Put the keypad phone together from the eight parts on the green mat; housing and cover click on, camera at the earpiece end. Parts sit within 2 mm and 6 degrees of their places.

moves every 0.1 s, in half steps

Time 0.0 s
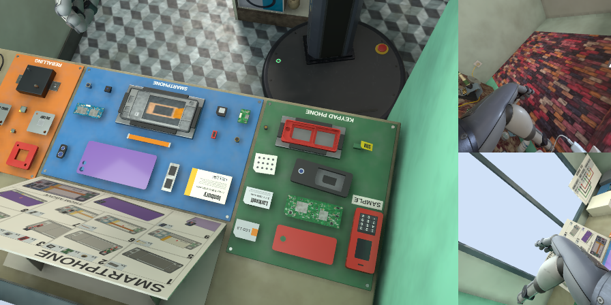C568 R463579327536504407407512465096t515488623i521606624m504606625r487607622l472604602e426639401 L632629327459495409414536536096t515512623i521394624m504394625r487393622l472396602e634712419

hold
Rm500498500
Ri498500500m500481499r500489501l500498501
Ri496500500m500456485r500458494l502476507
Ri495500500m502444462r502436467l506446496
Rm502457456r503447447l507438468
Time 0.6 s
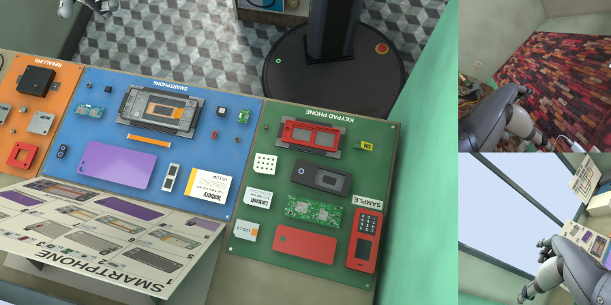C568 R463579327536504407407512465076t515488623i517605624m505554601r488552605l476565606e426639401 L632629327459495409414536536096t515512623i521394624m504394625r487393622l472396602e634712419

Ri498500500m502481467r502475452l504461454
Rm501495486l501487464
Rm500498493l501500485
Rt500501500i499499500m500500495r500500498l501500494
R502504499503496505500t500509501i499491501l501500496
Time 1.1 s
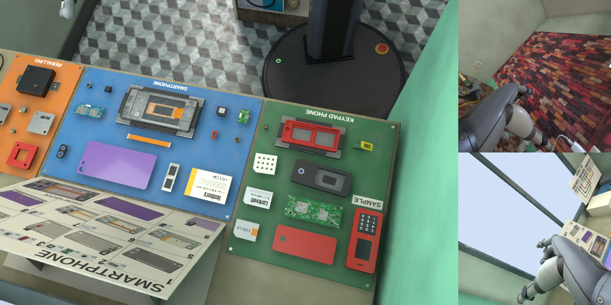C568 R463579328536504407407512465071t515488623i515605624m506543576r490540567l479539563e426639401 L632629327459495409414536536096t515512623i521394624m504394625r487393622l472396602e634712419

R504512498508490512500t500512501i500489501
R508526498513486516500t500514500i500485497
R515542494515482519500t500512494i500487490
R520558492515482521500t500513487i501485483
R527572491516482523500t500512484i501489486
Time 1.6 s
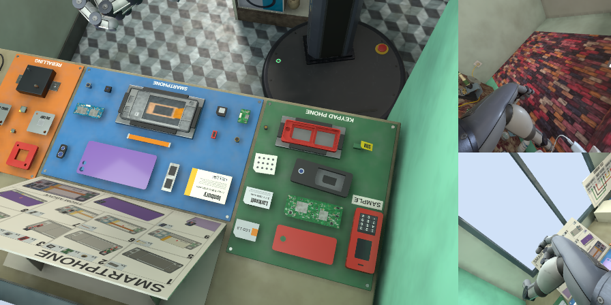C568 R467591326547523415412501452036t516510616i516580612m506544574r490540567l479539560e423640408 L632629327459495409414536536096t515512623i521394624m504394625r487393622l472396602e634712419

R531582491516480523500t501510487i501491492
R533584490516480523500i500497498
R531584491516480523500i500497500e489494539
R531584491516480523500t500502500i500499500e491496531
R530584489518480522500t500504500i501496499m500500499r500501499l500500499e497498515
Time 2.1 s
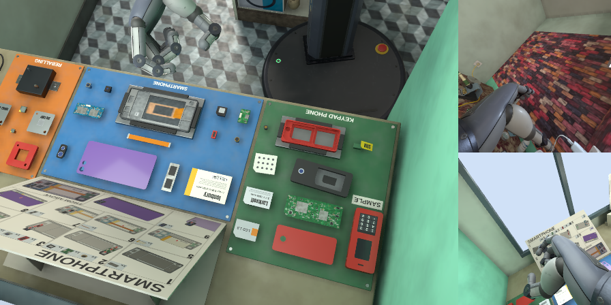C568 R476615324554547430424492436025t516518607i516574608m506544574r490540567l479539560e420641418 L632629327459495409414536536096t515512623i521394624m504394625r487393622l472396602e634712419

R532584488518480522500t500502500i500500499m500499500
R535584489516482523500t500503499i500497499
R535584489516482523500t501500500i500502501m500500501
R532584488516480523500t500499500l501500501
R532584488515480521500t500499500
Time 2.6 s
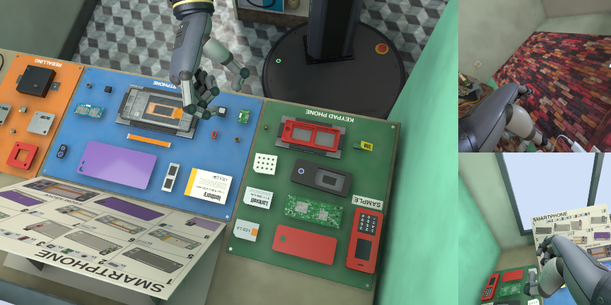C568 R485639321553568449439488421023t517520606i517573608m506544574r490541566l479539559e421645416 L632629327459495409414536536096t515512623i521394624m504394625r487393622l472396602e634712419

R530584489515482521500
R530586489516482523500
R530586489516480523500
R528588490516480523500
R525588492516482523500
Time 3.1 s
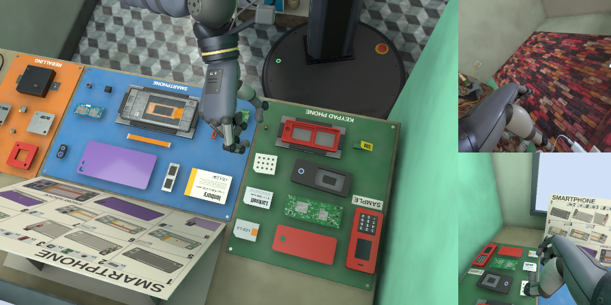C568 R492662319545583468455490411023t517520606i517574608m506544574r490541566l479539560e425654408 L632629327459496409414536536096t515512623i521394624m504394625r487393622l472396602e634712419

R523588493516482523500
R517580494516482523500e517520476
R513568495515482521500
R509550495515482521500
R505536497515482521500
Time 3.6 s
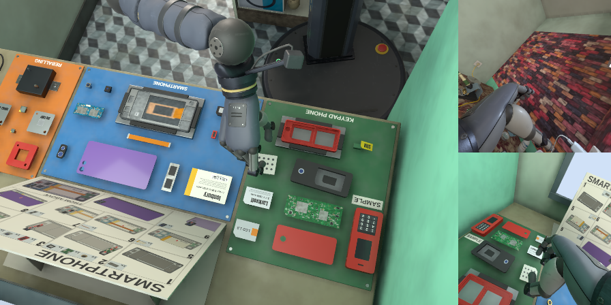C568 R496683318528596491475498403023t517520606i517574608m506544574r490541566l479539560e430659400 L632629327459495409414536536096t515512623i521394624m504394625r487393622l472396602e634712419

R501522497510488515500
R500512500
R500504500
hold
R500500500
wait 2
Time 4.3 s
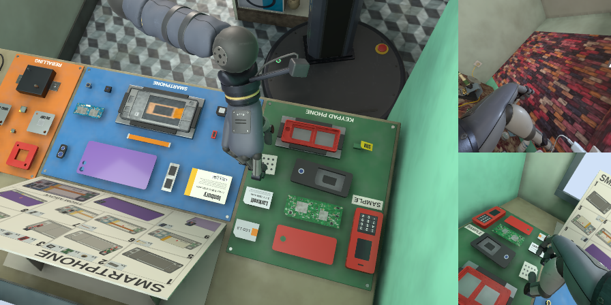C568 R496686318524597495479500402023t517520606i517574608m506544574r490541566l479539560e432660398 L632629327459495409414536536096t515512623i521394624m504394625r487393622l472396602e634712419

R500508500
R498518501
R498528501
R496534502
R496536502
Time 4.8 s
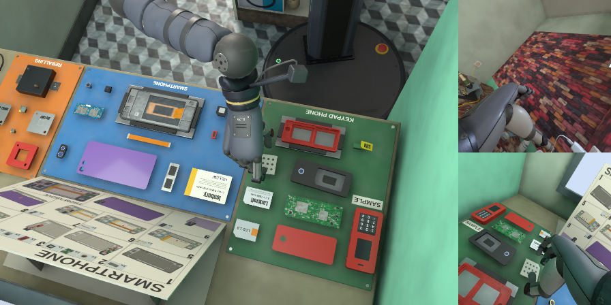C568 R496692318524597495479500402023t517520606i517574608m506544574r490541566l479539560e431662400 L632629327459495409414536536096t515512623i521394624m504394625r487393622l472396602e634712419

R496536502
R498530501500498500500
R498524501
R498516501
R500508500
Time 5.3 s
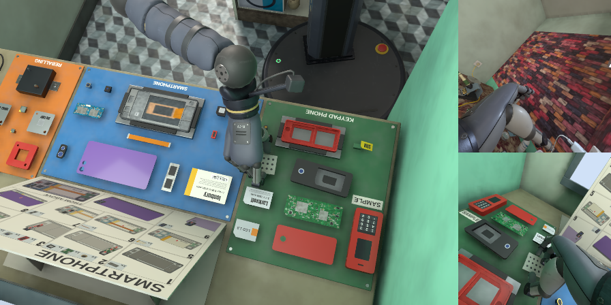C568 R495699319524597495480500402023t517520606i517574608m506544574r490541566l479539560e431664402 L632629327459495409414536536096t515512623i521394624m504394625r487393622l472396602e634712419

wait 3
Rt500505500i500495499
hold
Ri500495500
Rt500501499i500498499m500500499l500500499
Rm500500497r500500498l500500498
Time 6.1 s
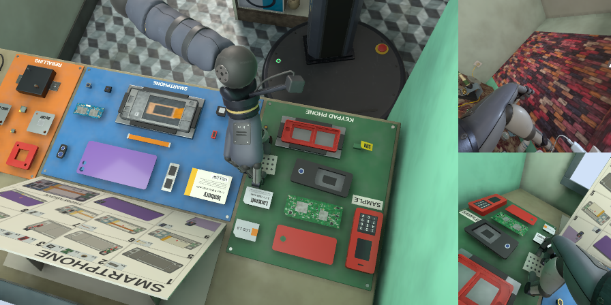C568 R495699319524597495480500402021t516522607i517572608m506544574r490541566l479539560e431664402 L632629327459495409414536536096t515512623i521394624m504394625r487393622l472396602e634712419

Rr500500497l500500497
Rm500500497
Rm500500497r500500497l500501498
hold
hold
R500494500
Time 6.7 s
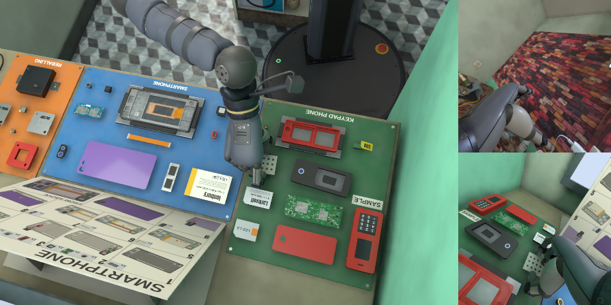C568 R495699319524597495480500402021t517522606i517572608m506544569r490541562l478540556e431664402 L632629327459495409414536536096t515512623i521394624m504394625r487393622l472396602e634712419

R500488500
R503480501500502500500
R509474504
R529474512500504500500
R548476518
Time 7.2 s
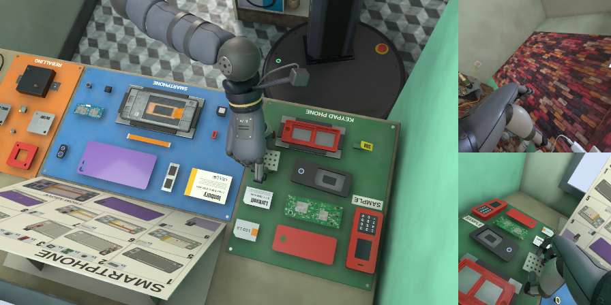C568 R498694320524597494478500403021t517522606i517572608m506544569r490541561l478540556e432664400 L632629327459495409414536536096t515512623i521394624m504394625r487393622l472396602e634712419

R561484522500502500500e526514467
R565494525500502500500e531516464
R565500525500504500500e535522464
R565502525e540524464
R562504524500502500500e542520465
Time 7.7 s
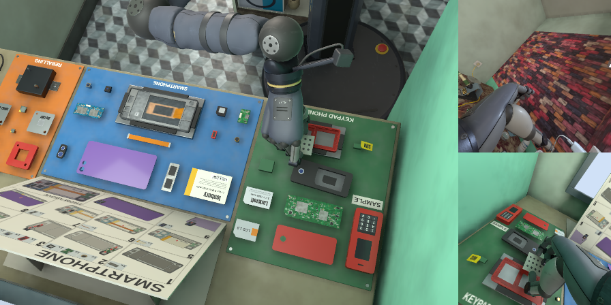C568 R515692326524597493475500403021t517522606i517572608m506544569r490541561l478540556e441669390 L632629327459495409414536536096t515512623i521394624m504394625r487393622l472396602e634712418

R557508523
R545514517502502499500
R529518512502504499500
R514518506
R505516502
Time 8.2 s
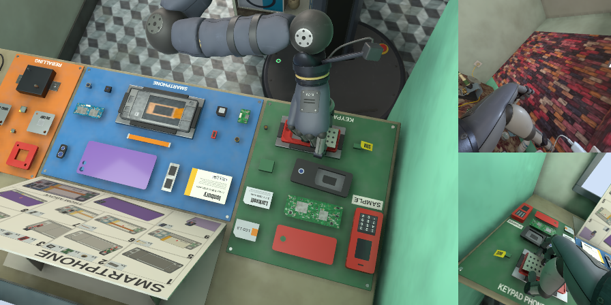C568 R526696330524597494473500404021t517522606i517572608m506544569r490541561l478540556e449674385 L632629327459495409414536536096t515512623i521394624m504394625r487393622l472396602e634712419

R500510500
hold
R500502500
hold
hold
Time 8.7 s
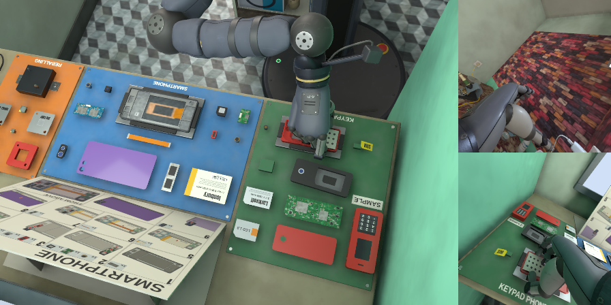C568 R526698330524597494473500404021t517522606i517572608m506544569r490541561l478540556e449674386 L632629327459495409414536536096t515512623i521394624m504394625r487393622l472396602e634712419

hold
hold
R498498501498500496500
R499498503497500495500
R499500503
hold
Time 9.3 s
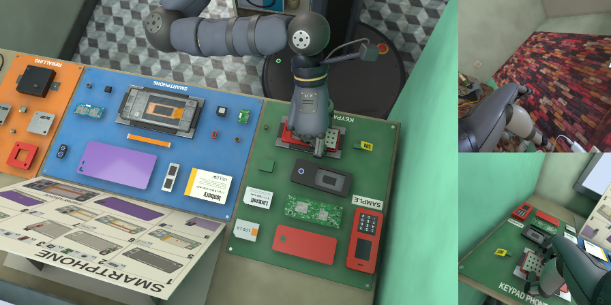C568 R526697331526596492473500404021t517522606i517572608m506544569r490541561l478540556e448675387 L632629327459495409414536536096t515512623i521394624m504394625r487393622l472396602e634712419

hold
R499500498
hold
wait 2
Ri500499500l500500499
Rt500499500i500499500l500500501
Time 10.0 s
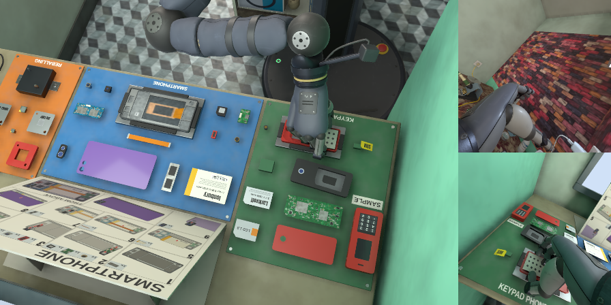C568 R526697330526596492473500404021t517522606i517572608m506544569r490541561l478540556e447675387 L632629327459495409414536536096t515512623i521394624m504394625r487393622l472396602e634712419

Rt500498500i500502500l500500501
Rl500500501
Rm500500501r500500501
Rm500500503r500500502l500500501
Rm500500504l501499502
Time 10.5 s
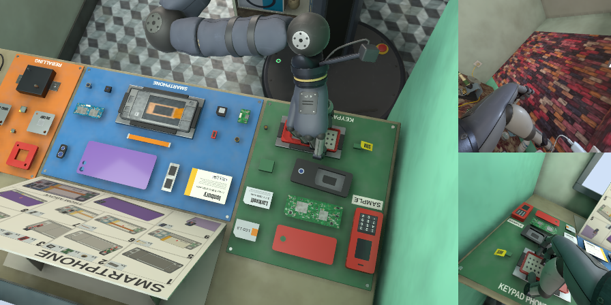C568 R526697330526596492473500404024t517520606i517574608m506544571r490540563l478540557e447675387 L632629327459495409414536536096t515512623i521394624m504394625r487393622l472396602e634712419

Rr500500502l501499502
Rm500500502r500500502l501500501
R500498500t500498500i500501500r500500502l500500501
R500492500m500500501r500500502
R498482496500504500500
R494474492501512502500
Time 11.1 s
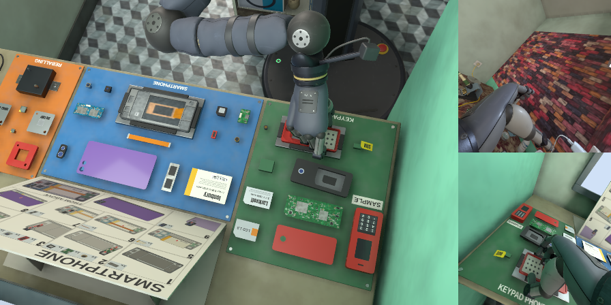C568 R526695330526596492472500404026t517518606i517575608m506544574r490540566l478539559e448674386 L632629327459495409414536536096t515512623i521394624m504394625r487393622l472396602e634712419

R480474479501516502500
R463480458502518504500
R450490442502518504500
R441496434502516504500e489480497
R437500431502516504500e489480497
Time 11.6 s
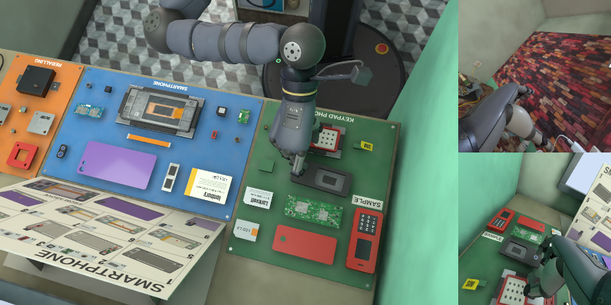C568 R515691318522597490457501410026t517518606i517575608m506544574r490540566l478539559e448670384 L632629327459495409414536536096t515512623i521394624m504394625r487393622l472396602e634712419

R438498428501516502500
R439498430501518502500
R439498430502518504500
R438500428500516504500
R438502428500516504500
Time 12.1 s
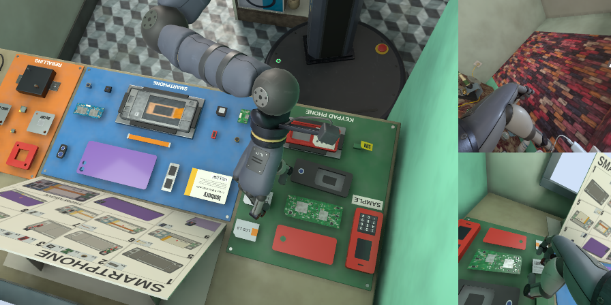C568 R497691298518598489443501418026t517518606i517575608m506544574r490540566l478539559e449667381 L632629327459495409414536536096t515512623i521394624m504394625r487393622l472396602e634712418

R443506437500518504500
R456512449499518503500
R468518465501516502500
R484522481502516504500
R494520492500512504500
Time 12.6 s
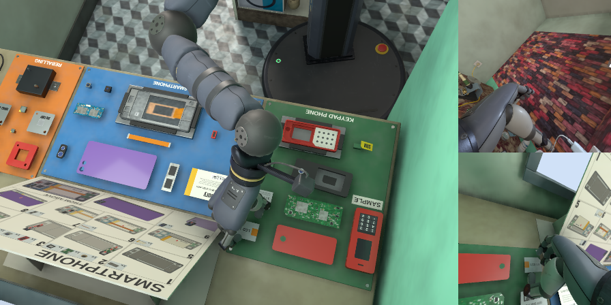C568 R486694286514598488432501427026t517518606i517575608m506544574r490540566l478539559e454666376 L632629327459495409414536536096t515512623i521394624m504394625r487393622l472396602e634712418

R499514498
R500506500
R500502500
hold
hold
hold
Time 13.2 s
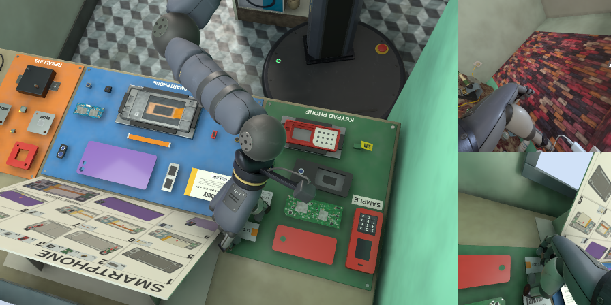C568 R486697285512599488429500429026t517518606i517575608m506544574r490540566l478539559e454667376 L632629327459495409414536536096t515512623i521394624m504394625r487393622l472396602e634712418

hold
R499506498e498496501
R499514498e498498501
R499512498
R500508500
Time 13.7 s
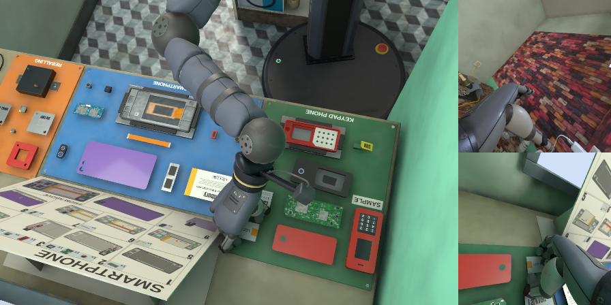C568 R486699285512599488429500429026t517518606i517575608m506544574r490540566l478539559e454667376 L632629327459495409414536536096t515512623i521394624m504394625r487393622l472396602e634712419

hold
hold
hold
Rt500504500i500495500
hold
Rt500504500i500495500
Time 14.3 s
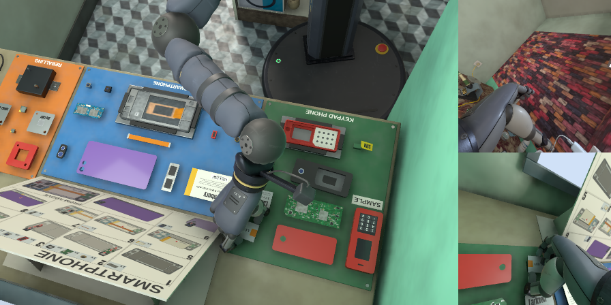C568 R486699285512598488429500429021t517521606i517571608m506544574r490540566l478539559e454667376 L632629327459495409414536536096t515512623i521394624m504394625r487393622l472396602e634712419

Rt500503500i500495500
Rt500501500i501495500
Rt500499500i501498499m500500499r500500499
Rm500500497r500500497l501500498
Rt500503499i500497498
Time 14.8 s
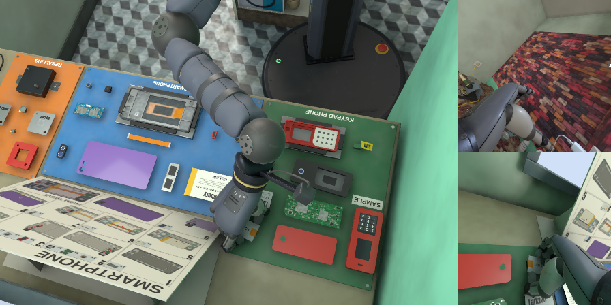C568 R486699285512598488429500429020t517521606i518568607m506544572r490540564l479539558e454667376 L632629327459495409414536536096t515512623i521394624m504394625r487393622l472396602e634712419

Ri500497499m500500497r500500497l501500497
Ri500497500m500500497r500501498
Rr500501498l500501498
hold
hold
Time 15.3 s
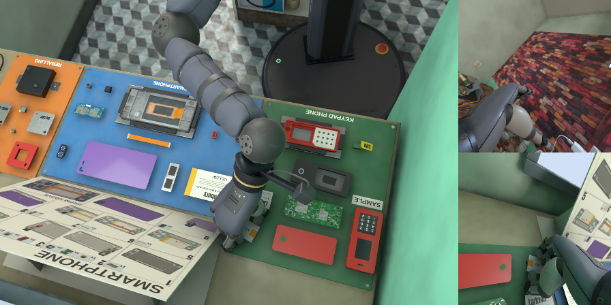C568 R486699285512598488429500429018t517523606i517569608m506544569r490541561l479540555e454667376 L632629327459495409414536536096t515512623i521394624m504394625r487393622l472396602e634712419

hold
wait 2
R500496500
R500490500
R500480500500496500500i501496499m500500499r500500499
R503472505500492500500t500501500i500497499
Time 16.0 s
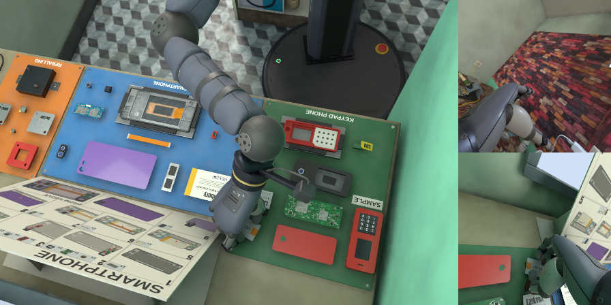C568 R486696285512599488431500428015t517524605i518565607m506544568r490541561l479540555e454666376 L632629327459495409414536536096t515512623i521394624m504394625r487393622l472396602e634712419

R514470522500492500500t500503501i500497501m500500506r500499505l500499504
R514480522t500504501i500496501
Rt501504501i501496501
R500500500t501504500i501495500
Rt501504500i501494500
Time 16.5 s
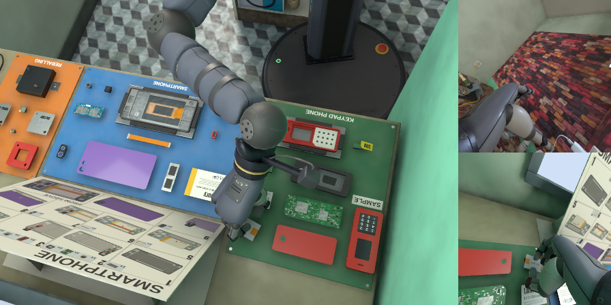C568 R488693288513599488433500426007t518529607i519559608m506544574r490540566l478539559e452665377 L632629327459495409414536536096t515512623i521394624m504394625r487393622l472396602e634712419

Rt500504500i500495500
Rt500504500i500495500
Rt500504500i501495500
Rt500504499i501495499
Rt500504500
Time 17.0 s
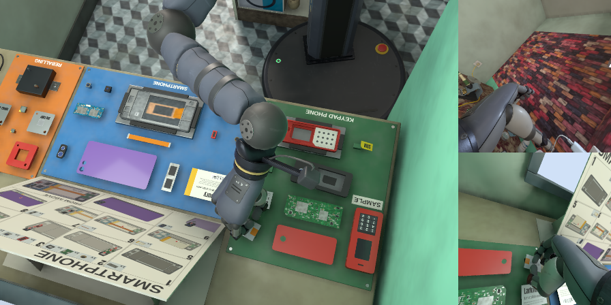C568 R488693288513599488433500426000t518535607i519552608m506544574r490540566l478539559e452665377 L632629327459495409414536536096t515512623i521394624m504394625r487393622l472396602e634712419

R498498501t500494500i498512500
R496494497t499487500i497520500
R492496493500498500500t499487500
R490504489500496500500
R489512492500496500500
